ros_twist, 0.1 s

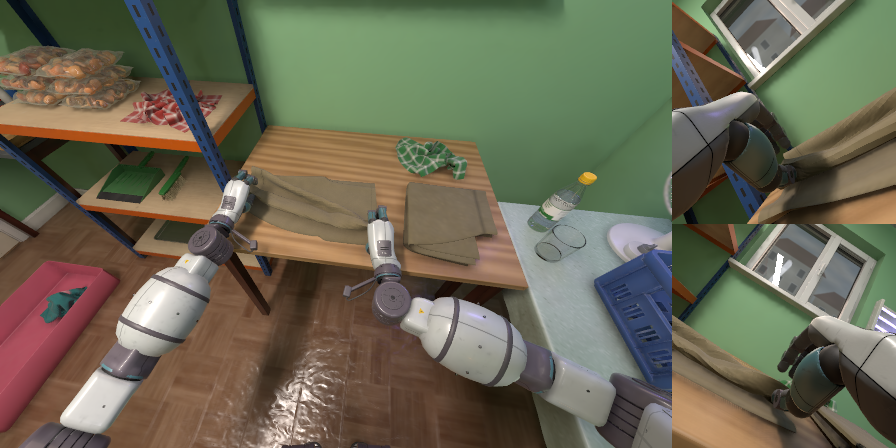R 657 -112 820, 83 -3 -55, 55 -3 83, 30, tips 21 33 153, 30 83 154, 6 83 154. L 800 284 826, 83 -3 -56, -55 13 -83, 30, tips 21 -33 153, 30 -83 155, 6 -83 155. Base. Head 0 52. Camera 211 0 1386, 62 0 -78, 0 -100 0

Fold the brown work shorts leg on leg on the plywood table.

right_twist: {linear: {x: -0.040, y: 0.000, z: 0.014}, angular: {x: 0.00, y: 0.00, z: 0.00}}
right_gripper: {position: 0.030}
right_thumb: {thumb_x: 0.000, thumb_y: 0.000, thumb_z: 0.000}
right_index: {index_x: 0.000, index_y: 0.000, index_z: 0.000}
right_middle: {middle_x: 0.000, middle_y: 0.000, middle_z: 0.000}
left_twist: {linear: {x: -0.040, y: 0.000, z: 0.017}, angular: {x: 0.00, y: 0.00, z: 0.00}}
left_gripper: {position: 0.030}
left_thumb: {thumb_x: 0.000, thumb_y: 0.000, thumb_z: 0.000}
left_index: {index_x: 0.000, index_y: 0.000, index_z: 0.000}
left_middle: {middle_x: 0.000, middle_y: 0.000, middle_z: 0.000}
cmd_vel: {linear: {x: 0.000, y: 0.000}, angular: {z: 0.00}}
head: {pan: 0.00, tilt: 0.00}
